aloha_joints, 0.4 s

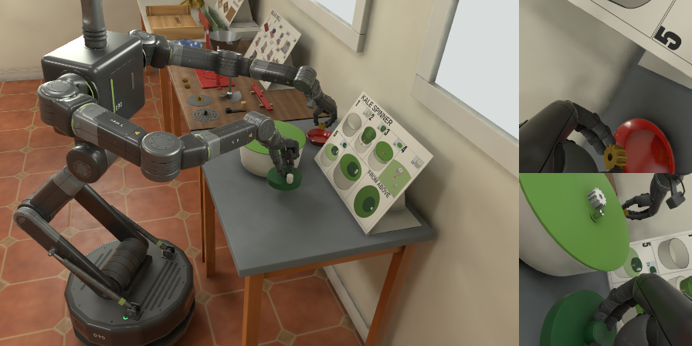R joints 84 17 -86 75 76 -47 -23, 597 37 908, 33 -8 -94, 24 97 0, 20, tips 15 25 125, 24 61 126, 6 59 125, -10 41 57, -22 41 52. L joints 73 38 -62 55 -141 69 -152, 661 434 879, -13 25 -96, -95 -30 5, 23, tips 15 -27 125, 23 -66 126, 6 -64 125, -10 -42 57, -22 -42 52. Torso joints 278. Base. Camera 771 -1119 1709, -18 80 -58, 97 25 5
[1.268, 0.667, -1.088, 0.952, -2.468, 1.210, -2.645, 0.24, 0.015, -0.027, 0.125, 0.023, -0.066, 0.126, 0.006, -0.064, 0.125, -0.010, -0.042, 0.057, -0.022, -0.042, 0.052, 1.466, 0.294, -1.510, 1.305, 1.329, -0.825, -0.404, 0.21, 0.015, 0.025, 0.125, 0.024, 0.061, 0.126, 0.006, 0.059, 0.125, -0.010, 0.041, 0.057, -0.022, 0.041, 0.052, 0.278, 0.000, 0.000, 0.000]

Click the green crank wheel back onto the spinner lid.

[1.268, 0.668, -1.088, 0.952, -2.467, 1.209, -2.645, 0.08, 0.016, -0.036, 0.123, 0.023, -0.060, 0.124, 0.006, -0.061, 0.124, -0.010, -0.042, 0.057, -0.021, -0.042, 0.052, 1.620, 0.249, -1.451, 1.337, 1.448, -0.967, -0.409, 0.05, 0.018, 0.046, 0.119, 0.022, 0.048, 0.121, 0.006, 0.052, 0.122, -0.011, 0.042, 0.056, -0.021, 0.042, 0.051, 0.278, 0.000, 0.000, 0.000]
